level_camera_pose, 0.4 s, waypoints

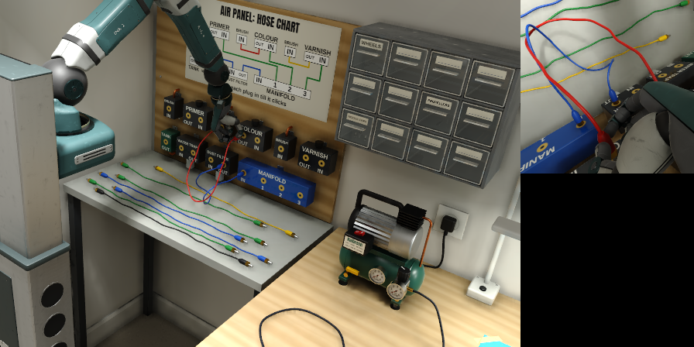R -2 687 1658, 75 66 1, -62 69 38, 2, tips 18 34 106, 19 58 108, 7 44 64. Camera 897, 4 43 90, 100 -10 0
R499672665575566501438569538002t500500500i500500500m500500500

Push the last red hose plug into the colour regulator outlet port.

R500672665575566501438569538000t500502499i501496498
